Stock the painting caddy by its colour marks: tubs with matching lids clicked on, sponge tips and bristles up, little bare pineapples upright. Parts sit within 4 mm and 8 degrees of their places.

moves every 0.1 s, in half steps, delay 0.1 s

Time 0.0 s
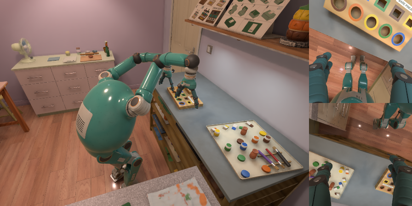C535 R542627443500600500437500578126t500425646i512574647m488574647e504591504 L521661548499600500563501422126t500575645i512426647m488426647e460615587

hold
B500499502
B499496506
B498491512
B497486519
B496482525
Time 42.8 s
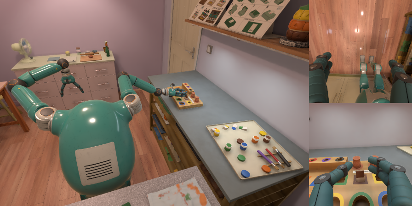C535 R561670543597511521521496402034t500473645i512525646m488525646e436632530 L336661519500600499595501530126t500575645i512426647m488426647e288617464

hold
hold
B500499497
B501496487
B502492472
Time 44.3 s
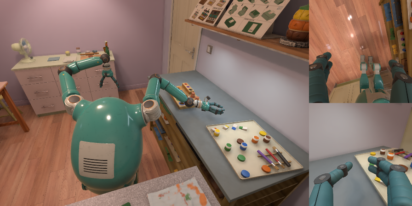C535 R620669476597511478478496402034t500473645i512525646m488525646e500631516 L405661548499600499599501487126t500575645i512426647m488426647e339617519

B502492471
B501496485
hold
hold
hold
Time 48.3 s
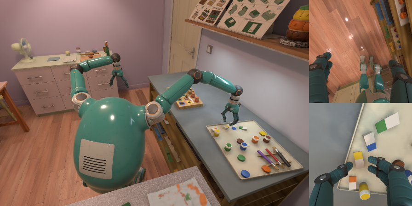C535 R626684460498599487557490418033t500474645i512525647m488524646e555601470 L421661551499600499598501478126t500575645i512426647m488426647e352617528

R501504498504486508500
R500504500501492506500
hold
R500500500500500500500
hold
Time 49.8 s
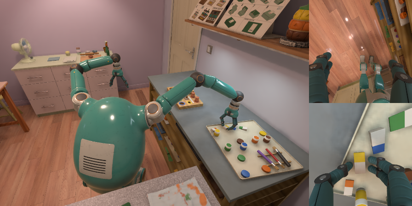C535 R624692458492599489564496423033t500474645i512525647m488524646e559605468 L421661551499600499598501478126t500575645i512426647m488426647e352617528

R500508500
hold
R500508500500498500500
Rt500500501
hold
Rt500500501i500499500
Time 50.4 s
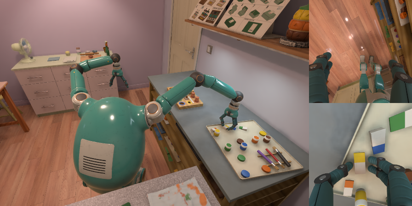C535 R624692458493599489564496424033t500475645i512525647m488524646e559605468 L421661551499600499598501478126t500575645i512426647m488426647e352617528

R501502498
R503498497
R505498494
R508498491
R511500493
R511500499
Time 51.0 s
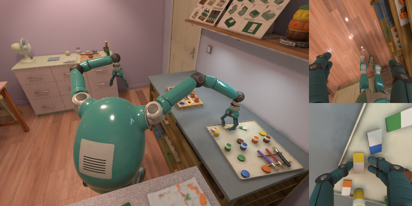C535 R626691457493599489564496424033t500474646i512524647m488524646e560606467 L421661551499600499598501478126t500575645i512426647m488426647e352617528

R509500508
R507500511
hold
R500500503
hold
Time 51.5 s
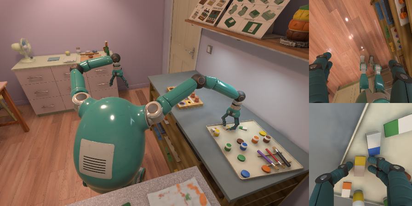C535 R627691458493599489564496424033t500474646i512524647m488524646e561608467 L421661551499600499598501478126t500575645i512426647m488426647e352617528

hold
R500500500500508500500
R500500500498516499500
R499500502498518499500
R499500502498516499500
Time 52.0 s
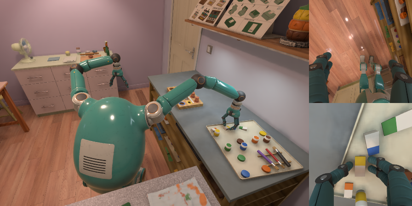C535 R627691458493599489558495419033t500474646i512524647m488524646e561608467 L421661551499600499598501478126t500575645i512426647m488426647e352617528

R500500500498510499500
hold
hold
Rt500505500i500495500m500497501
Rt500506500m500496501
Rt500506500i500495500
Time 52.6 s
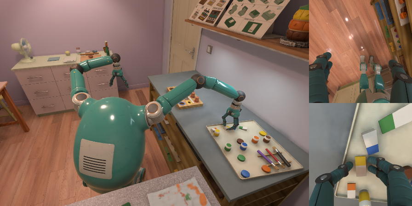C535 R627691458493599488553494416033t500474646i512524647m488524646e561609468 L421661551499600499598501478126t500575645i512426647m488426647e352617528

Rt500505500i500495500m500494500
Rt500503499i500498499m500497499
Rt500503499i500498499m500497499
Rt500503499i500498499m500498499
Ri500498500
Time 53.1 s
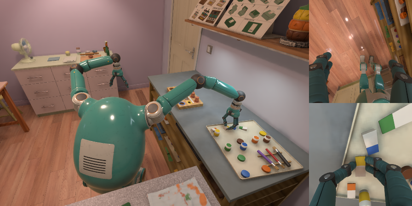C535 R627691458493599488553494416019t500482646i512518646m488518647e561609468 L421661551499600499598501478126t500575645i512426647m488426647e352617528

hold
hold
R500492500
R500480500
R500462500
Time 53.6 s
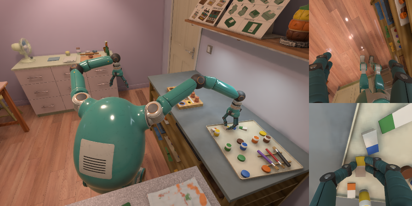C535 R627691458492599488553494416017t500483645i512517646m488518646e561608468 L421661551499600499598501478126t500575645i512426647m488426647e352617528

R500446500
R500430500
R498424499
R498434499
R500452500
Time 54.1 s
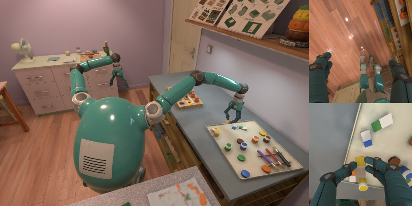C535 R627675458493599489553494416017t500483645i512517646m488518646e558602466 L421661551499600499598501478126t500575645i512426647m488426647e352617528

R500476500
hold
R500500500
hold
B500501501
B497505506
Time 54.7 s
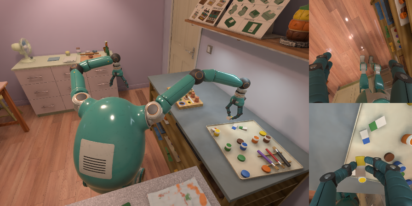C535 R627669458492599488553494416017t500483645i512517646m488518646e557600466 L421661551499600499598501478126t500575645i512426647m488426647e352617528

B493512516
B489520527
B486526535
B484528538
B484527537
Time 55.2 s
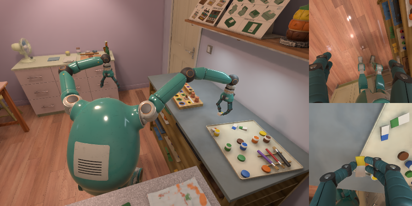C535 R613669472493599488561494421017t500483645i512517646m488518646e545600472 L399661546499600499599501487126t500575645i512426647m488426647e336617519

B486524532
B490517523
B495509512
hold
hold
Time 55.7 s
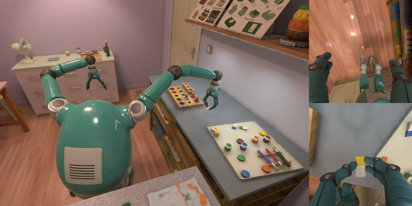C535 R596668484495599487567494426017t500483645i512517646m488518646e527600479 L377661538500600499600500496126t500575645i512426647m488426647e314617504

hold
hold
hold
hold
hold
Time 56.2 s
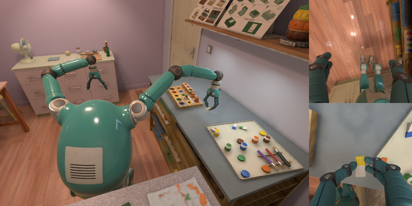C535 R597669484495599487567494426017t500483645i512517646m488518646e527600479 L378661539499600499600501496126t500575645i512426647m488426647e315617504

R499494502504504498500
R495488506507510495500e484488507
R488488514512518492500e473486519
R483490520516524490500e467484524
R482490524519528490500e463486526
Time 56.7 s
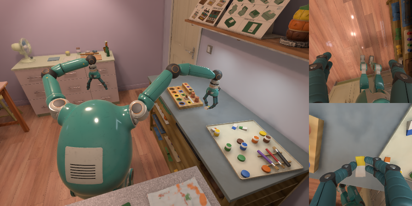C535 R596667486498600495559497420017t500483645i512517646m488518646e524598481 L378661539499600499600501496126t500575645i512426647m488426647e314617504

R481492526519528490500e461490528
R481496523518528491500e459492528
R482498524516530490500e458490525
R481498526516530487500e456486521
R481498526516530487500
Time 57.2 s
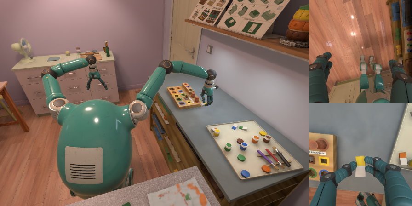C535 R591665494509599511535507407017t500483645i512517646m488518646e513594488 L378661539499600499600501496126t500575645i512426647m488426647e314617504

R481500526514530486500
R480500527511528483500
R479502529508528481500
R479502529505526478500
R477504530503522474500
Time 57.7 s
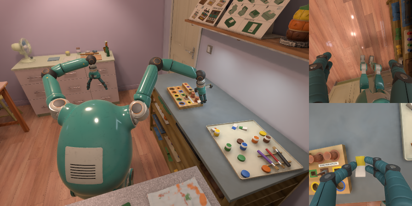C535 R586665501529594517510514402017t500483645i512517646m488518646e498592495 L378661539499600499600501496126t500575645i512426647m488426647e314617504

R477504530499518470500
R479504529496514468500
R479506529493510468500
R478508526490506468500
R480508525488502467500
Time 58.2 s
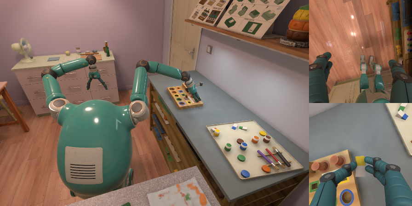C535 R581666509557582508500510401017t500483645i512517646m488518646e476601505 L378661539499600499600501496126t500575645i512426647m488426647e314617504

R482506524487498466500
R484508523486496467500
R484508523486494467500
R484508523486494467500
R483508520487492469500
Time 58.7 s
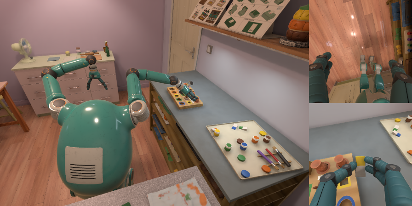C535 R576667516580560502505497400017t500483645i512517646m488518646e457617510 L378661539499600499600501496126t500575645i512426647m488426647e314617504

R485510521487490469500
R485512524487490469500
R482514524490488468500e461578494
R477518530500486469500e459602487
R475524536506486471500e461626478
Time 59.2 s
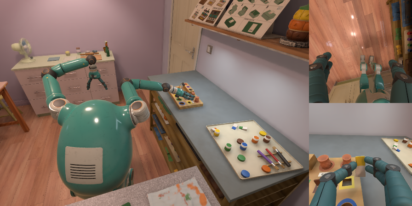C535 R572669522594534505511484402017t500483645i512517646m488518646e444636510 L378661539499600499600501496126t500575645i512426647m488426647e314617504

R477532533503484471500e468642466
R484534526497482472500e482638459
R490528515494486479500e495608462
R495520506496490486500e500576469
R499510502498494493500e501540483
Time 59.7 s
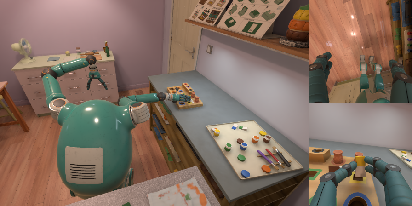C535 R567676530598512519521479404017t500483645i512517646m488518646e437670501 L378661539499600499600501496126t500575645i512426647m488426647e314617504

Re499514494
R500500500
hold
hold
R498504499501504498500
R497508500501506498500
